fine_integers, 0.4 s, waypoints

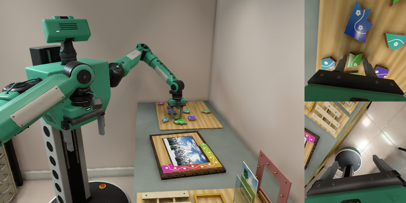R 448 -224 293, 0 -1 -100, 0 -100 1, 110. L 290 607 32, 0 0 -100, 69 73 -1, 51. Base. Camera 981 -581 638, -57 75 -35, 80 60 -1
44767,-22435,29271,31330,-1,-13,11000,29024,60723,3158,-11591,-29175,73,5118,0,0,0

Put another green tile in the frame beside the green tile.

44741,-22452,29277,31341,-1,-13,11000,28980,60660,2706,-11604,-29172,60,5118,4,-16,-3
